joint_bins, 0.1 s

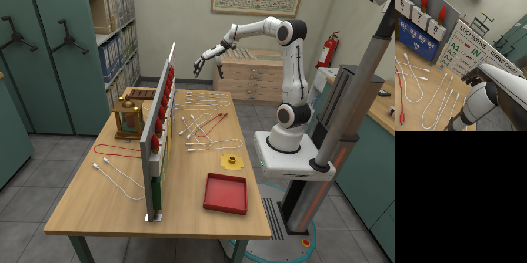R joints 63 17 90 18 71 -99, 438 -468 222, 0 0 -100, 100 0 0, 136, tips 21 -15 175, 30 148 177, 6 149 178, -18 150 173, -40 147 146. Torso joints 471. Base. Camera 537 925 753, -3 -82 -57, -100 0 6

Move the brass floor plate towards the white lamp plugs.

128 128 128 128 128 128 255 128 128 128 128 128 128 128 128 128 128 128 128 128 128 128 128 121 145 127
